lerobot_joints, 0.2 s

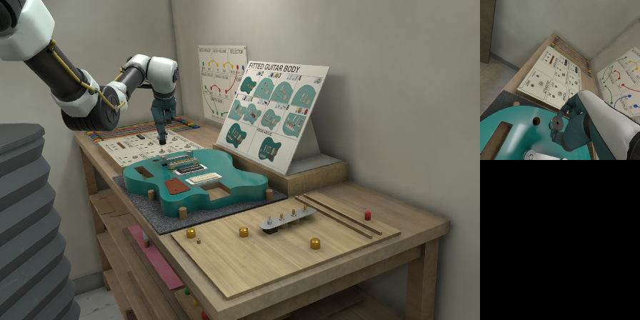R joints 43 -4 63 14 -73 -27, 650 -142 971, 0 0 -100, 87 49 0, 14, tips 15 28 124, 15 69 125, 7 45 62, -10 43 56, -22 42 51. Torso joints 457. Base. Camera -555 -654 1272, 93 21 -30, 20 -98 -7
{"j1.pos": 43.3, "j2.pos": -4.1, "j3.pos": 62.8, "j4.pos": 13.6, "j5.pos": -73.0, "j6.pos": -27.3, "grip.pos": 14, "thumb_x.pos": 15.0, "thumb_y.pos": 28.2, "thumb_z.pos": 124.1, "index_x.pos": 15.0, "index_y.pos": 68.6, "index_z.pos": 124.9, "middle_x.pos": 6.6, "middle_y.pos": 44.8, "middle_z.pos": 62.4, "ring_x.pos": -9.9, "ring_y.pos": 42.6, "ring_z.pos": 55.8, "little_x.pos": -22.1, "little_y.pos": 41.8, "little_z.pos": 51.2, "t1.pos": 456.7, "forward.pos": 0.0, "left.pos": 0.0, "turn_left.pos": 0.0}

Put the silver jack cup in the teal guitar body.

{"j1.pos": 44.4, "j2.pos": -4.9, "j3.pos": 57.1, "j4.pos": 18.1, "j5.pos": -70.9, "j6.pos": -36.3, "grip.pos": 0, "thumb_x.pos": 15.9, "thumb_y.pos": 38.3, "thumb_z.pos": 121.2, "index_x.pos": 16.0, "index_y.pos": 59.6, "index_z.pos": 123.0, "middle_x.pos": 6.6, "middle_y.pos": 44.8, "middle_z.pos": 62.4, "ring_x.pos": -9.9, "ring_y.pos": 42.8, "ring_z.pos": 55.4, "little_x.pos": -21.7, "little_y.pos": 41.8, "little_z.pos": 51.3, "t1.pos": 456.7, "forward.pos": 0.0, "left.pos": -0.1, "turn_left.pos": 0.0}
